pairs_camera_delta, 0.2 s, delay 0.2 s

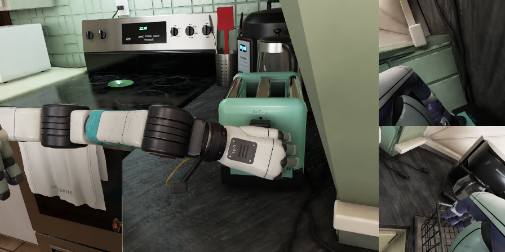R -212 42 311, 8 93 36, 92 8 -39, 93, tips 15 -10 122, 21 103 119, 4 105 123, -13 105 119, -28 101 98. L 164 68 576, 65 12 75, -73 -19 66, 0, tips 22 -45 80, 18 -50 119, 6 -36 87, -9 -31 78, -19 -32 71. Camera 351, -8 -93 -36

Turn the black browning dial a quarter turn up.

R: position x=+0 y=+0 z=+0 | L: position x=+2 y=+1 z=+0 thumb thumb_x=+0 thumb_y=+0 thumb_z=+1 index index_x=+0 index_y=-1 index_z=+0 middle middle_x=+0 middle_y=-1 middle_z=+1 ring ring_x=+0 ring_y=+0 ring_z=+0 little little_x=+1 little_y=+0 little_z=+0
